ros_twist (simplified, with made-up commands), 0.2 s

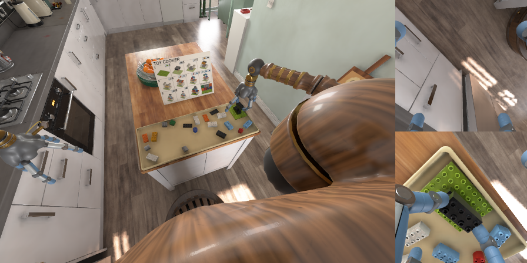R 560 -576 75, 0 0 -100, -100 -1 0, 57, tips 0 -37 177, 115 0 177, 0 39 178, -116 0 177. L 579 502 163, 0 0 -100, 0 -100 0, 195, tips 0 110 179, 110 0 179, 0 -110 179, -110 0 179. Camera 98 -29 766, 48 -22 -85, -42 -91 0

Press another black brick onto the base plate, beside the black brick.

right_twist: {linear: {x: 0.001, y: -0.083, z: -0.032}, angular: {x: 0.03, y: -0.01, z: -0.18}}
right_gripper: {position: 0.042}
right_thumb: {thumb_x: 0.000, thumb_y: 0.000, thumb_z: 0.000}
right_index: {index_x: 0.000, index_y: 0.000, index_z: 0.000}
right_middle: {middle_x: 0.000, middle_y: 0.000, middle_z: 0.000}
right_ring: {ring_x: 0.000, ring_y: 0.000, ring_z: 0.000}
left_twist: {linear: {x: 0.000, y: 0.000, z: 0.000}, angular: {x: 0.00, y: 0.00, z: 0.00}}
left_gripper: {position: 0.195}
left_thumb: {thumb_x: 0.000, thumb_y: 0.000, thumb_z: 0.000}
left_index: {index_x: 0.000, index_y: 0.000, index_z: 0.000}
left_middle: {middle_x: 0.000, middle_y: 0.000, middle_z: 0.000}
left_ring: {ring_x: 0.000, ring_y: 0.000, ring_z: 0.000}
